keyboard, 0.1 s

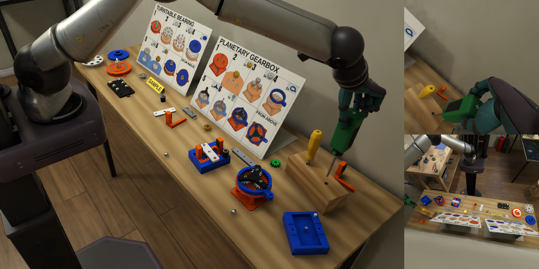R 361 461 609, 9 99 -14, 80 1 60, 36, tips 15 19 124, 24 70 125, 5 71 125, -10 43 56, -22 42 51. Base. Camera 762, 0 64 77, 100 0 0

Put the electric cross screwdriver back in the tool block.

> x16
